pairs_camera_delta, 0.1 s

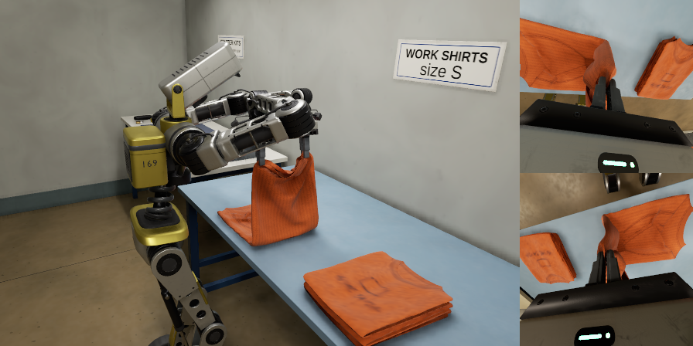R 3 -39 1299, 3 97 25, -49 -20 85, 5. L 166 -68 1389, 8 98 19, 48 12 -87, 5. Base. Camera 724, 2 -94 -34

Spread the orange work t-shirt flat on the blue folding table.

R: position x=-10 y=-3 z=+18 rotation rx=-0.6 ry=-2.0 rz=-0.4 grip=-3 | L: position x=-10 y=-4 z=+17 rotation rx=-0.3 ry=+1.6 rz=-0.1 grip=+2 | base forward=+0 left=+0 turn_left=+0.0
